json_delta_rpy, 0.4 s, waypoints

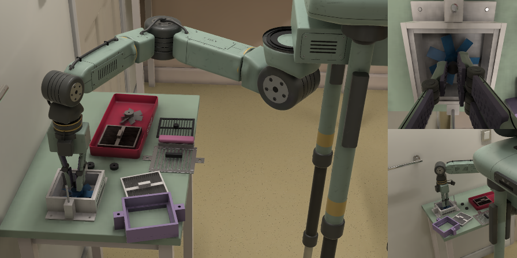R 714 140 789, 0 0 -100, -100 -1 0, 12. Base. Camera 328 1284 1690, 8 -84 -54, -100 -9 0

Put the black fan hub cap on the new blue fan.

{"arm": {"position": {"x": 0.0, "y": 0.2, "z": -4.8}, "rotation": {"roll": -0.1, "pitch": 0.1, "yaw": 0.0}, "grip": 0.00}}
